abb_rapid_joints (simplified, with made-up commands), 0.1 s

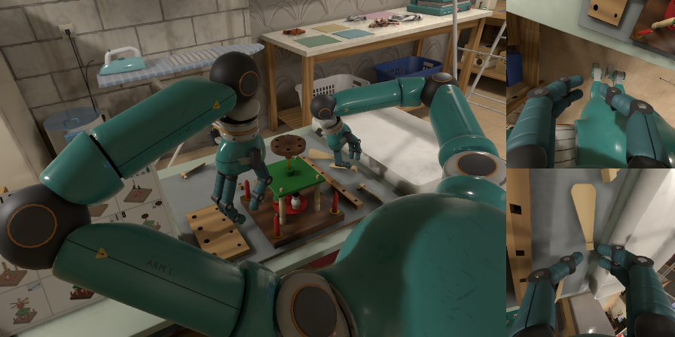R joints 119 79 -86 107 -89 109 -48, 481 -349 71, -13 -45 -88, 21 -88 42, 21, tips 0 -20 145, 12 18 146, -12 19 146. L joints 155 80 -70 126 -40 105 2, 293 169 282, 0 4 -100, 8 -100 -4, 21, tips 0 19 145, 12 -18 146, -12 -19 147. Torso joints 345. Base. Camera -108 403 671, 70 -45 -55, -58 -81 -8
T_ROB_R: MoveAbsJ [119.3,78.7,-85.8,106.7,-89.2,108.5,-47.8], v10, fine, tool0;
T_ROB_R: g_MoveTo 21.0;
T_ROB_R: Set_thumb [0.0,-19.7,145.4];
T_ROB_R: Set_index [11.5,18.3,146.1];
T_ROB_R: Set_middle [-11.5,18.5,146.4];
T_ROB_L: MoveAbsJ [154.7,79.9,-69.9,126.0,-40.3,104.6,2.3], v10, fine, tool0;
T_ROB_L: g_MoveTo 20.6;
T_ROB_L: Set_thumb [0.0,19.2,145.3];
T_ROB_L: Set_index [11.5,-18.4,146.2];
T_ROB_L: Set_middle [-11.5,-18.7,146.5];
Set_torso [345.5];
Set_base [0.0,0.0,0.0];

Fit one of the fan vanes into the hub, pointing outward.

T_ROB_R: MoveAbsJ [119.1,78.9,-85.7,106.8,-89.2,108.3,-47.9], v10, fine, tool0;
T_ROB_R: g_MoveTo 20.7;
T_ROB_R: Set_thumb [0.0,-19.0,144.9];
T_ROB_R: Set_index [11.5,18.5,146.2];
T_ROB_R: Set_middle [-11.5,18.7,146.4];
T_ROB_L: g_MoveTo 20.8;
T_ROB_L: Set_thumb [0.0,18.9,145.2];
T_ROB_L: Set_index [11.5,-18.3,146.2];
T_ROB_L: Set_middle [-11.5,-19.5,146.5];
